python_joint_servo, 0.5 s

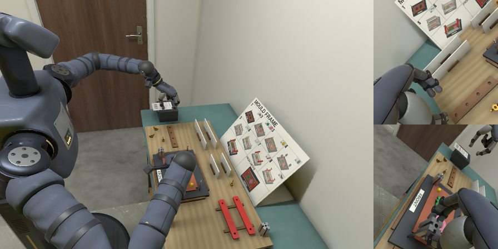R joints 67 50 -70 110 99 -64 -38, 456 -112 146, 1 2 -100, 1 100 3, 18, tips 15 30 124, 24 64 125, 6 64 125, -10 42 56, -22 42 51. L joints 60 70 -58 117 64 -66 34, 521 295 183, 0 0 -100, -98 22 0, 33, tips 15 -23 125, 24 -71 125, 7 -71 125, -10 -40 66, -22 -39 59. Torso joints 708. Base. Camera 328 -667 847, 23 75 -62, 97 -24 7
right.servo_j([1.166, 0.880, -1.228, 1.915, 1.721, -1.118, -0.656])
right.gripper.move(0.018)
right.move_thumb(0.015, 0.030, 0.124)
right.move_index(0.024, 0.064, 0.125)
right.move_middle(0.006, 0.064, 0.125)
right.move_ring(-0.010, 0.042, 0.056)
right.move_little(-0.022, 0.042, 0.051)
left.servo_j([1.054, 1.226, -1.010, 2.042, 1.111, -1.160, 0.589])
left.gripper.move(0.033)
left.move_thumb(0.015, -0.023, 0.125)
left.move_index(0.024, -0.071, 0.125)
left.move_middle(0.007, -0.071, 0.125)
left.move_ring(-0.010, -0.040, 0.066)
left.move_little(-0.022, -0.039, 0.059)
torso.move(0.708)
base.move(0.000, 0.000, 0.000)

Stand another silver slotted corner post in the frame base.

right.servo_j([1.145, 0.882, -1.236, 1.917, 1.701, -1.098, -0.655])
right.gripper.move(0.004)
right.move_thumb(0.016, 0.049, 0.118)
right.move_index(0.023, 0.055, 0.122)
right.move_middle(0.006, 0.055, 0.121)
right.move_little(-0.021, 0.042, 0.051)
left.move_little(-0.021, -0.039, 0.060)
